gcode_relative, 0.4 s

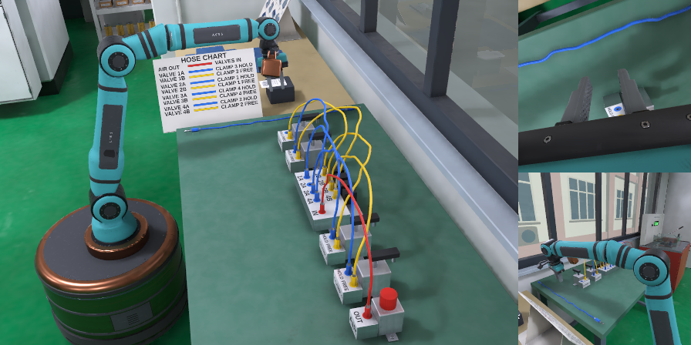R 645 424 144, 18 -12 -98, 89 43 11, 35. Base. Camera 1271 -1344 1001, -32 77 -55, 94 34 -7

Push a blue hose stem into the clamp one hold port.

G91 G1 X83.3 Y47.7 Z-2.0 A12.0 B3.9 C-19.5 S34.7
